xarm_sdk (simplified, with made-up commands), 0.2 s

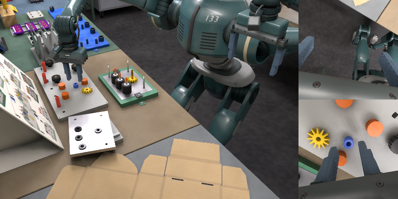R 510 -259 63, 0 0 -100, 57 -82 0, 34. L 308 319 284, 0 0 -100, 0 -100 0, 110. Base. Camera 970 606 657, -57 -57 -60, -71 70 0
right.set_servo_cartesian([509.7, -259.3, 63.0, 180.0, -0.1, 34.7])
right.set_gripper_position(263)
left.set_servo_cartesian([308.4, 319.2, 283.7, 179.9, -0.1, 0.1])
left.set_gripper_position(850)
base.move(0.0, 0.0, 0.0)

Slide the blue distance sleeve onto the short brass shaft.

right.set_servo_cartesian([509.7, -259.0, 61.7, 180.0, -0.1, 34.7])
left.set_servo_cartesian([308.5, 319.2, 283.5, 179.9, -0.1, 0.1])
base.move(-0.1, 0.0, 0.0)
